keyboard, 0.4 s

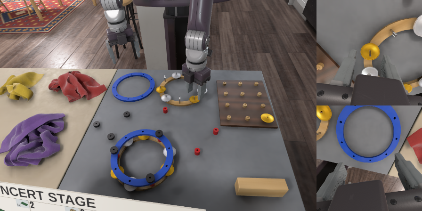R -182 441 734, 1 100 0, -95 1 -30, 94. L 90 539 586, 0 100 0, -65 0 76, 49. Base. Camera 592, -7 71 70, 99 10 0

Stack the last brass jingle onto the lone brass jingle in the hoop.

L> d64 r17 s34
